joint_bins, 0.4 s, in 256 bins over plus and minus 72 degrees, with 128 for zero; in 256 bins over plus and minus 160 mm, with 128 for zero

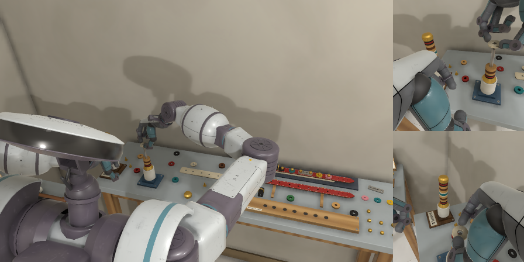R joints 101 18 -85 80 97 -47 14, 744 210 1031, -32 29 -90, 65 76 2, 13, tips 24 33 133, 26 79 136, 9 54 83. L joints 122 74 -122 134 32 -57 119, 602 272 984, 20 -37 -91, -87 -49 1, 29, tips 24 -24 133, 25 -92 135, 9 -54 93. Torso joints 498. Camera -344 -437 1934, 78 28 -57, 29 -95 -7

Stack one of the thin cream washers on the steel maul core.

125 128 127 127 127 130 126 24 128 128 128 128 128 128 128 128 128 128 128 128 128 128 128 128 63 128 128 128 128 128 128 128 128 128 128
